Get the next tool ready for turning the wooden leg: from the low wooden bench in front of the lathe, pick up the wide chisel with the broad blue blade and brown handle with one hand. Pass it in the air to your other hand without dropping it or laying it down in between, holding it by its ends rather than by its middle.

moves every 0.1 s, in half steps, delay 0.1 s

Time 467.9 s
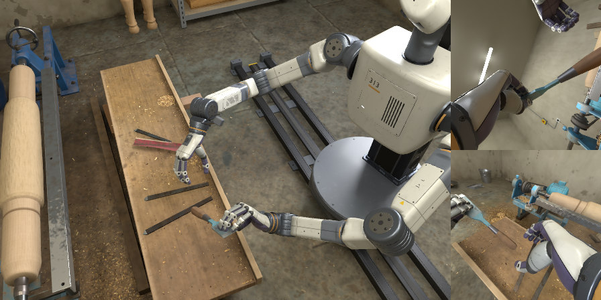C549 R469736431521587456423487438060t515509624i521584626m504585626r487585622l472587609e529721528 L491733379418497443530583453000t515462624i518448624m505447625r488447622l471450609e596706360

hold
hold
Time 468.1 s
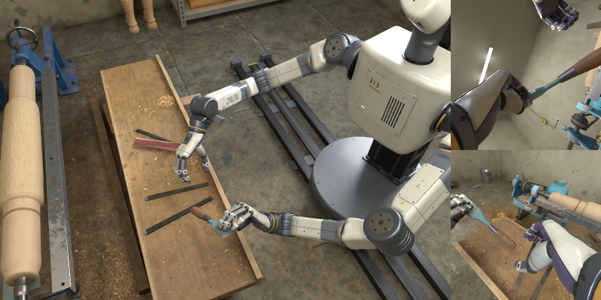C549 R470736431521587456423487437060t515509624i521584626m504585626r487585622l472587609e529721529 L491733379418497443530583453000t515462624i518448624m505447625r488447622l471450609e596706360

L498498502504504499500
L496502503508508497500l502502500
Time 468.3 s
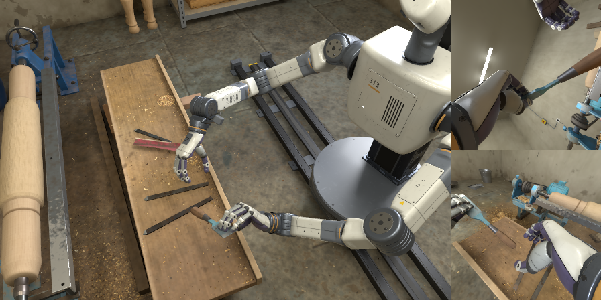C549 R470736431521587456423487437060t515509624i521584626m504585626r487585622l472587609e529721529 L491733380418498443530583453000t515462624i518448624m505447625r488447622l471450609e596706360

L494520503513514494500
L492542503517520494500
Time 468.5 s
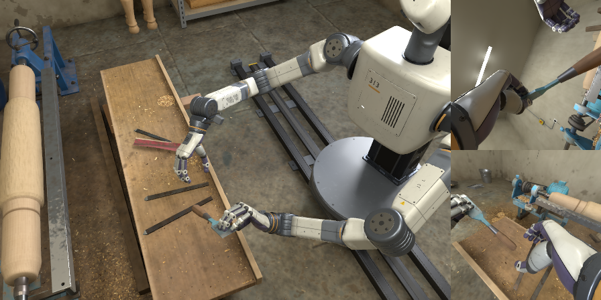C549 R470736431521587456423487437060t515509624i521584626m504585626r487585622l472587609e529721529 L491733380416500446530584454000t515462624i518448624m505447625r488447622l471450609e596705359

L494562503517520494500
L496572503515518494500
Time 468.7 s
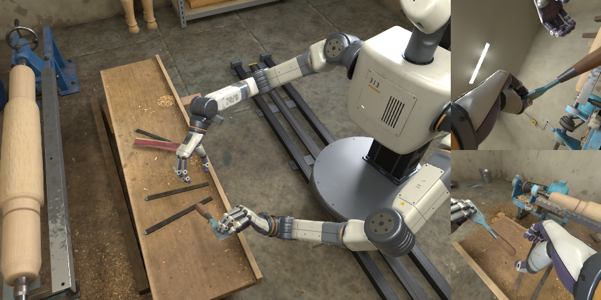C549 R469736431521587456423487437060t515509624i521584626m504585626r487585622l472587609e529721529 L490739380412505452529585457000t515462624i518448624m505447625r488447622l471450610e597706359

L496568503510512497500
L498560502508508499500
